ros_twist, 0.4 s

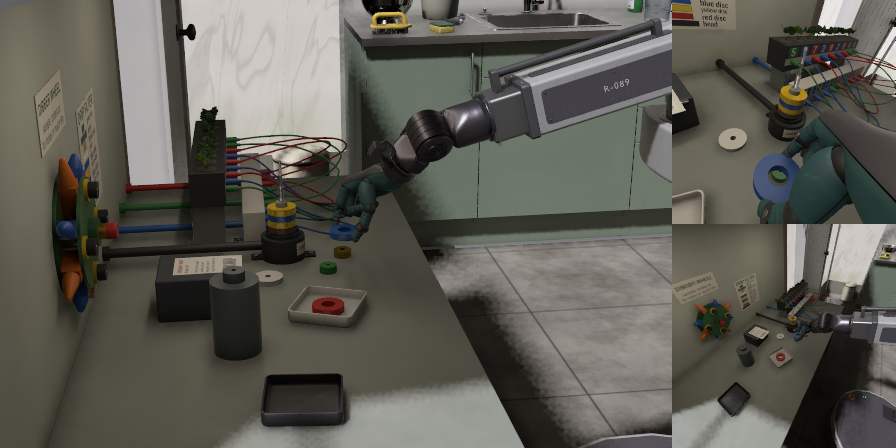R 689 -39 898, 38 21 -90, 45 -90 -2, 26, tips 15 14 122, 15 77 123, 7 32 70, -8 29 65, -17 31 57. Camera 906 1580 1486, -12 -94 -33, -99 13 -2

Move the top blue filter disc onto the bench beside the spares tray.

twist: {linear: {x: -0.047, y: 0.062, z: -0.148}, angular: {x: 0.00, y: 0.00, z: -0.03}}
gripper: {position: 0.011}
thumb: {thumb_x: 0.000, thumb_y: 0.000, thumb_z: 0.000}
index: {index_x: 0.000, index_y: 0.000, index_z: 0.000}
middle: {middle_x: 0.000, middle_y: 0.000, middle_z: 0.000}
ring: {ring_x: 0.000, ring_y: 0.000, ring_z: 0.000}
little: {little_x: 0.000, little_y: 0.000, little_z: 0.000}
